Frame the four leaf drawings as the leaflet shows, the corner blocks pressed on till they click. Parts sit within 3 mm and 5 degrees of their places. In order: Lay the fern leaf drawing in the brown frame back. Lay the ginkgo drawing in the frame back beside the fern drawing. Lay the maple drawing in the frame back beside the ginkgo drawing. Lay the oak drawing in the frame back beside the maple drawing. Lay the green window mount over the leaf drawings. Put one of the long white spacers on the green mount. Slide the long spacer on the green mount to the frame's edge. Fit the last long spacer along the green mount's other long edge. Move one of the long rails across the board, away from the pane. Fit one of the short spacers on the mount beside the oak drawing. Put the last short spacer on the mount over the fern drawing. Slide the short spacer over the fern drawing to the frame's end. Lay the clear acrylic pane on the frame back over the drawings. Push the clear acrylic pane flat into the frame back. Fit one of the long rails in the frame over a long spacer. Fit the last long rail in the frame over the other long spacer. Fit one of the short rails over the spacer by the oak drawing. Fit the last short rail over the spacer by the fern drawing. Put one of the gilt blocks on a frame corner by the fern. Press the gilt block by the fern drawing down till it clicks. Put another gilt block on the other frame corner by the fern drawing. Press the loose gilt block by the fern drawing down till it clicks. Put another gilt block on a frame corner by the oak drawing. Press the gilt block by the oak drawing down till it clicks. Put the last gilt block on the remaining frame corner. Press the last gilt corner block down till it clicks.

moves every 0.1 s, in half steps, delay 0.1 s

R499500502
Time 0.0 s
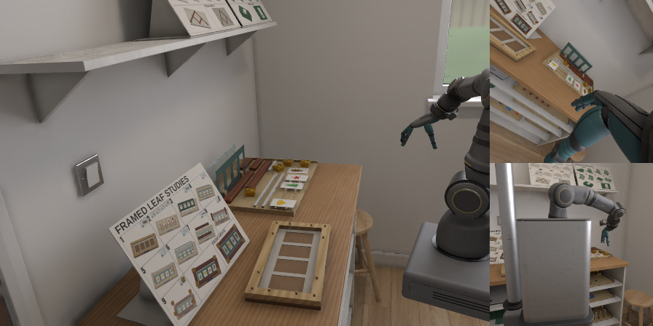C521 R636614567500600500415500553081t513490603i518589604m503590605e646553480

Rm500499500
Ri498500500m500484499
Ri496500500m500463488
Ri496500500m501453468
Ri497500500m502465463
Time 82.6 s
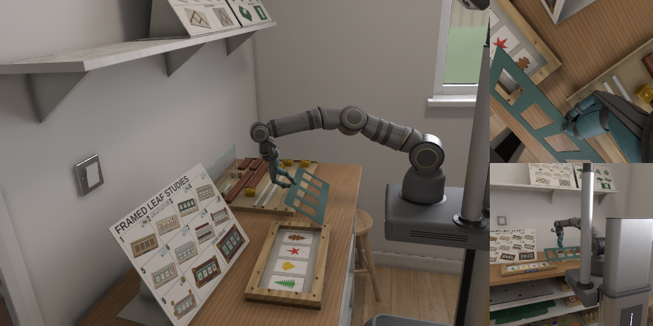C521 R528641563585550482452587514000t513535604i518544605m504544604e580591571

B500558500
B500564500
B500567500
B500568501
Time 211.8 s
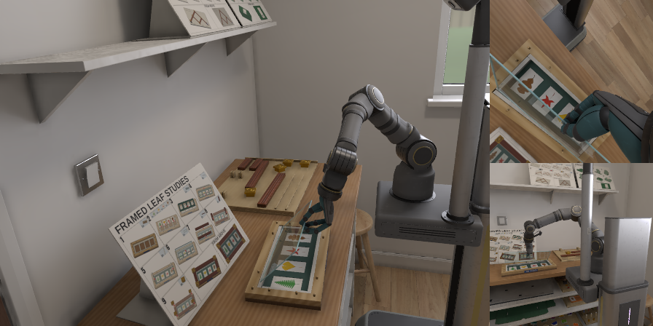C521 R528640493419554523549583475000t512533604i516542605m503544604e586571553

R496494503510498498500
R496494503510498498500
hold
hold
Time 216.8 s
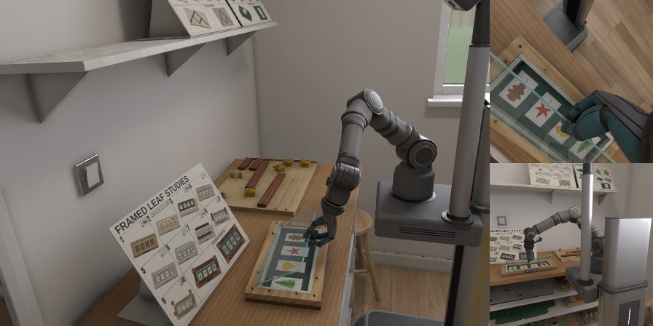C521 R530650492420554524549584476000t513534604i519543606m503545605e584573551

hold
Rt500499499i500499500m500499500
Rt500492501i500499500m500499500
Rt499488502i500499500m500499500
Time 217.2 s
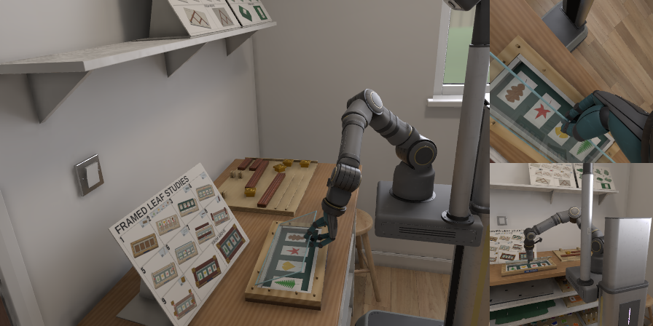C521 R531651492420554524549584476000t512533604i519544606m503545605e584573551

Rt500486502
Rt499487501
Rt498490500
Rt498491499
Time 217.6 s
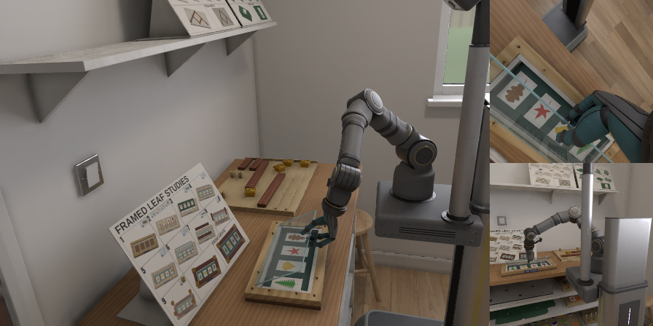C521 R531651492420554524549584476014t512518606i519543606m503545605e584573551

Rt498491499
Rt498492499
Rt499495499
hold
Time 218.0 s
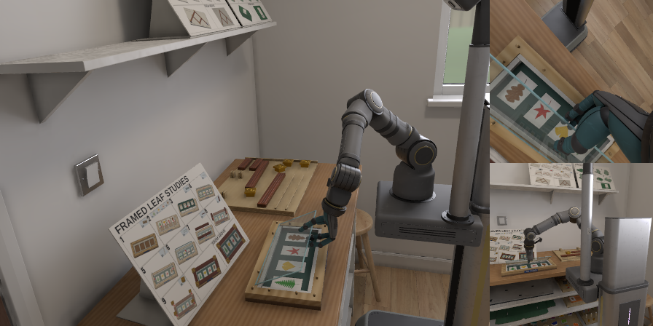C521 R531651492420554524549584476024t509508605i519543606m503545605e584573551

hold
Rt500501500
hold
R502502501500498496500
R504506500499494488500
R505510498501492480500
R507512499501492476500
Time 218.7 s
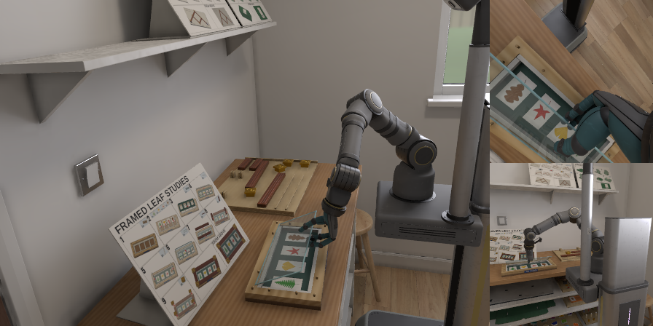C521 R531651492421556523551583476024t509508604i519543606m503545605e584574551

R507514499502492474500
R508514497500492473500
R507514499498492472500
R507514499495496470500m500501500
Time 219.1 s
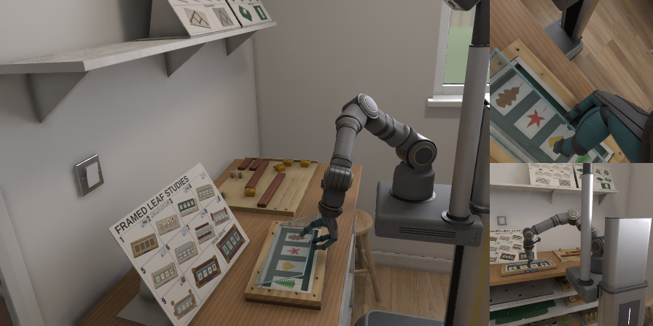C521 R532654491428567520564574480024t509508604i519543606m503544605e580578551

R506514501492498471500
R504514500492500471500
R504512502492500471500
R502510501492500471500
